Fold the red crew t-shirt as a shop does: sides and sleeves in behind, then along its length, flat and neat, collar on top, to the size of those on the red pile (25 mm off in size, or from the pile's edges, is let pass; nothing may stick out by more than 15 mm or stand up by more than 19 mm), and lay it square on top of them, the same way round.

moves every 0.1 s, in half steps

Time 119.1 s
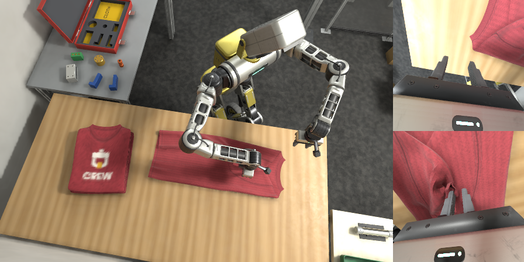C569 R561823324500600500480500402018e492748337 L626798350500600500401500516049e654738416

R500508500
hold
R500502500
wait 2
R500500500500500500494
hold
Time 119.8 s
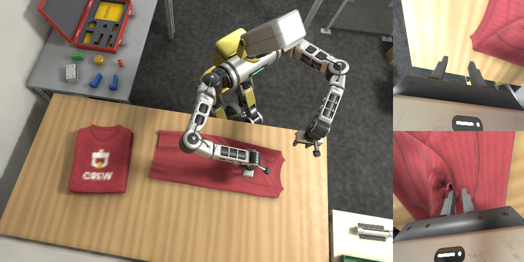C569 R561823324500600500480500402012e493749337 L626798350500600500401500516049e654738416

hold
hold
R500500500500500500496
hold
R501500501500500500495
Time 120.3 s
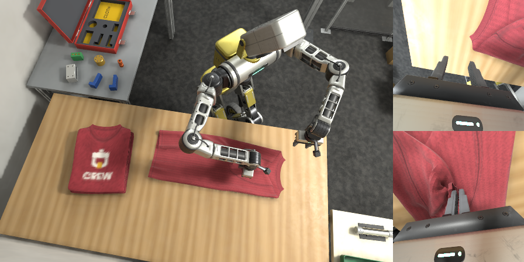C569 R561823324500600500480500402000e493749337 L626798350500600500401500516049e654738416

hold
R500500500
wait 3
R500496500
R500492500500500500510
R500488500500500500508
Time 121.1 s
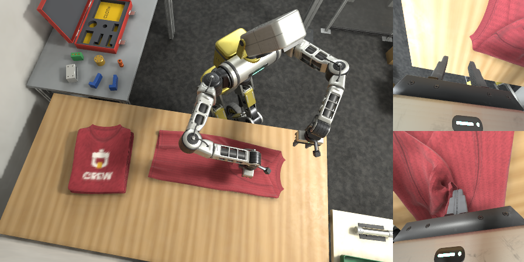C569 R561822324500600500480500402010e492748337 L626798350500600500401500516049e654738416

R497486500500500500513
R497482500
R497478500500500500508
R496476499
R494478500500500500506
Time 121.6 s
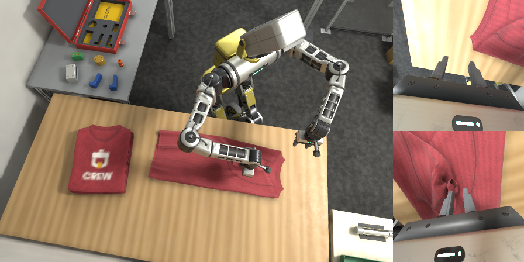C569 R560817324500600500480500402028e491747338 L626798350500600500401500516049e654738416

R493480502
R496484502500500500503
R497488500
R497492500
R497496500
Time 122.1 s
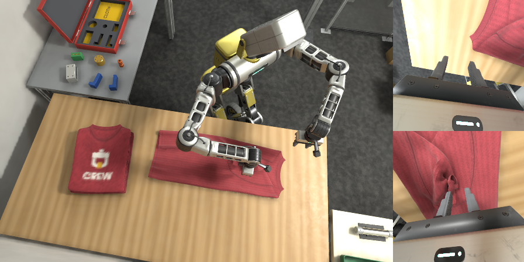C569 R559813324500600500480500402031e489746339 L626798350500600500401500516049e654738416

hold
R500500500
hold
L499500499500502500500
R496498499500504500500 L493502496499504501500
R489494498500508500500 L485504492496508504500
R483490498500512500500 L475504486496514507500
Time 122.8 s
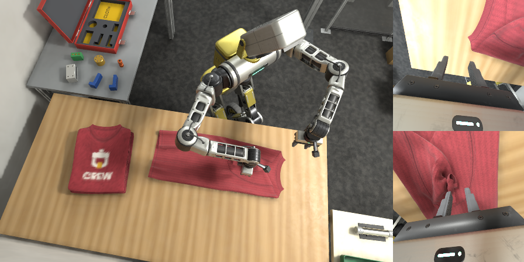C569 R558813324500600500478500403031e488746339 L625799349499600499402499519049e654738416

R477488498500514500500 L468506482495520509496
R471488496500518500500 L459508476493524510500
R470486494500522500500 L456510474492526512500
R470486494500522500500 L455512475492528512500
R470486494500522500500 L456512477492528512496
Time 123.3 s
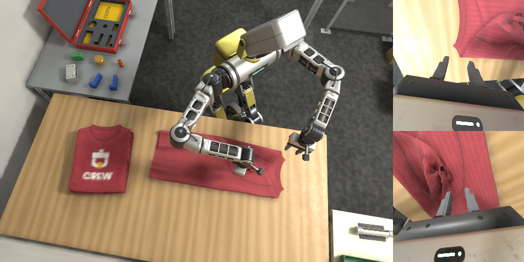C569 R550809323500600500461500408031e481746342 L614801343488599495409491541045e650743412

R471488496500522500500 L456512477494528513500
R473488497501522501503 L458512475492526515497
R473490497501522501500 L459514476491526513500
R474492496500522500500 L459514479492528512500
R476494497500522500500 L458514481492528512500
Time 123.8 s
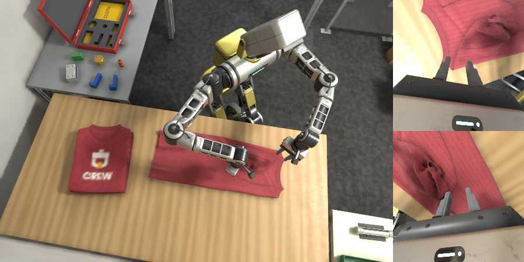C569 R543806322500600500443500418034e475747346 L602804337475597493424485563038e644749407

R477496498500522500500 L461514481489526512500
R480496498500522500500 L464514480488526510500
R480496498500522500500 L462516482486526509500
R479496497500522500500 L464518480486524509500
R480498498500522500500 L465518482485524511500
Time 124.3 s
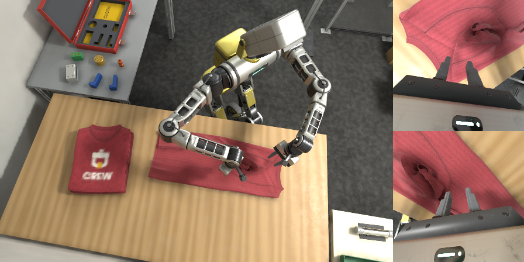C569 R537805322500600500427500432034e470749350 L592809332463593491444486581038e639755404

R483498498500520500500 L465518482483526509500
R483498498500520500500 L465518485483526509500
R483498498500522500500 L467520486485526508500
R483498498500522500500 L468520485486524509500
R486500498501518501500 L470518486486522509500
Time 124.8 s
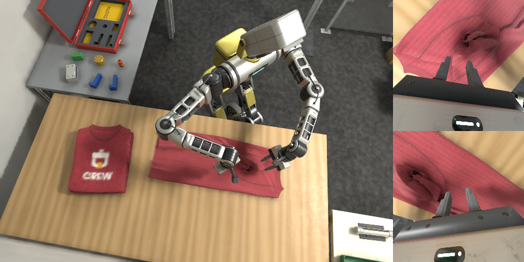C569 R532805322501600500415500448034e467750352 L583814328453587488466494594038e633762402

R490500499501516501500 L474516490488520508500
R492500500500512500500 L483512492490516505500
R494500500500508500500 L488510495494510503500
R497500500500506500500 L494504497497504503500
hold
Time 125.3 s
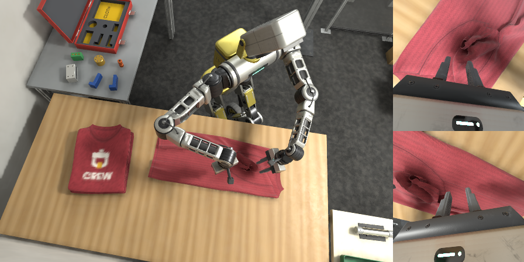C569 R530805321500600500410500457034e466750353 L578817326447584488478500598038e629765402

hold
hold
L500504500
L500508500
L500514500
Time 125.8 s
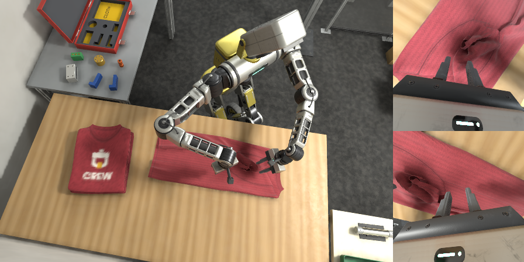C569 R530805321500600500410500457034e466750353 L578818326447584488478500598038e629766402

L500516500
L500520500
L500522500
L500522500
L500518500
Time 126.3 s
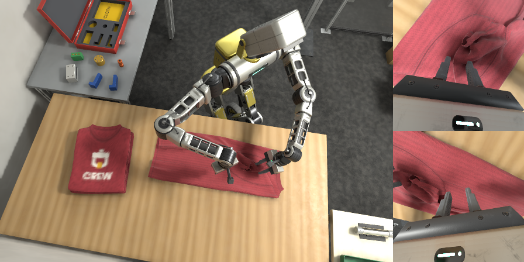C569 R530805321500600500410500457034e466750353 L578823326447584488478500598038e627769402

L500512500
L501508499
L501506499
L500502500
L499500501500500500497
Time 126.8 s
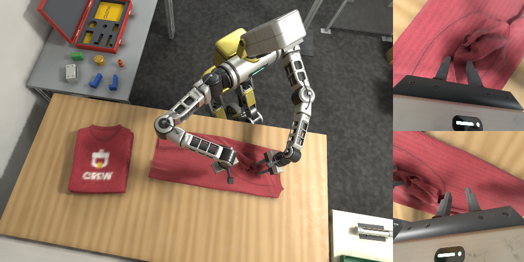C569 R530805321500600500410500457034e466750353 L578825326447584488478500598038e627770402

L500500500500500500496
hold
hold
hold
L500500500500500500495
hold
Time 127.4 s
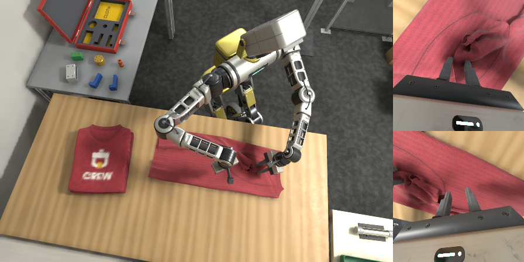C569 R530805321500600500410500457034e466750353 L578825326447584488478500598029e627770402

hold
hold
L500500500499500499492
hold
L500500500500500500500
hold
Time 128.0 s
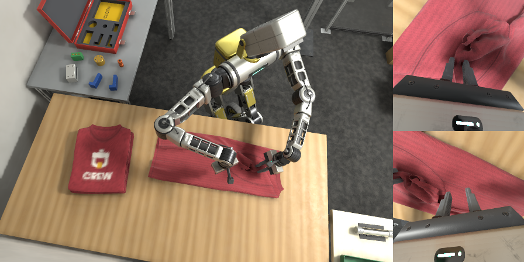C569 R530805321500600500410500457034e466750353 L578825326447584488478500598021e627770402

L500500500500500500493
hold
hold
hold
L500500500500500500495
hold
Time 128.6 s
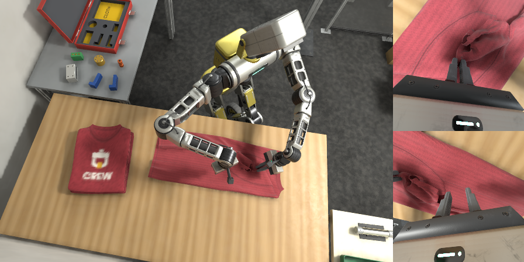C569 R530805321500600500410500457034e466750353 L578825326447584488478500598008e627770402

L500500500500500500497
hold
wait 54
L500498500
L501494501501502499500
L503488503
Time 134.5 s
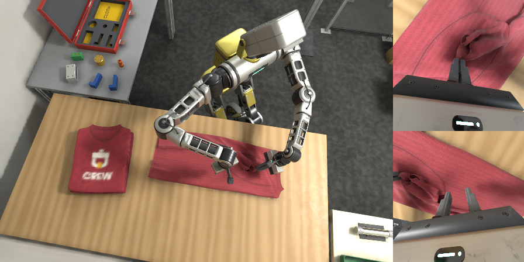C569 R530805321500600500410500457034e466750353 L578824327447584488479500598003e627769402

L503484506500504497500
L505480507500504497500
L505478507500504497500
L505478507501504499500
L503478508503504497500
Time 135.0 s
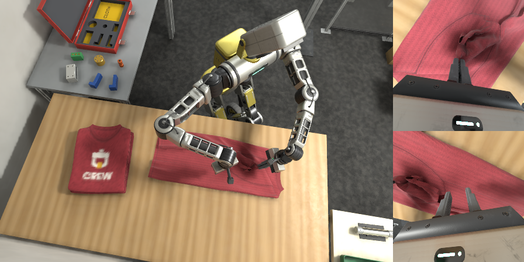C569 R530805321500600500410500457034e466750353 L579819328449585490482500598003e630766402

L505480507501504496500
L503482506500504497500
L503486503
L500490503501502499500
L500496503
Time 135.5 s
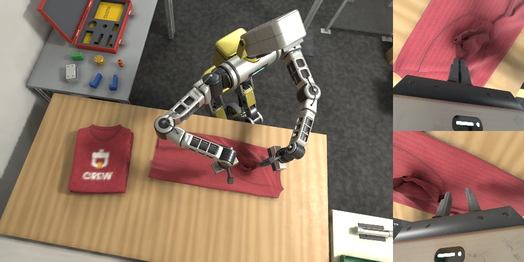C569 R530805321500600500410500457034e466750353 L580815329451587492485500599003e631763402

hold
hold
hold
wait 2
L502496504500502500500
L505490510499504499500
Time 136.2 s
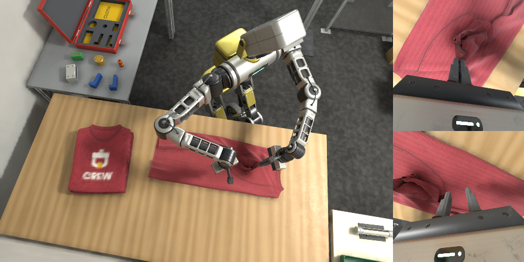C569 R530805321500600500410500457034e466750353 L580814330451587493486500599003e631763402

L508484515500506497500
L510480522501508496500
L513476528501510496500
L514474532501510496500
L514474535500510494500
